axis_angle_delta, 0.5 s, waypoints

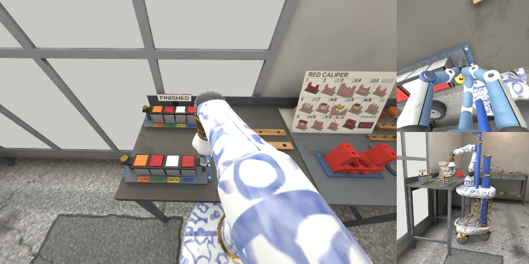R 279 124 973, 0 0 -100, -79 -62 0, 9, tips 0 -15 145, 10 -1 142, 5 11 138. Base. Head 0 50. Camera 19 149 1440, 64 0 -77, 0 -100 0

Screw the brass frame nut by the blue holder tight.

position: -0.4 0.5 0.2; rotation: 0.00 0.01 1.00 31.5; gripper: 0.3; thumb: 0.0 -0.3 0.0; index: 0.3 0.4 0.1; middle: -0.5 0.2 0.0
base: 0.0 0.0 0.0
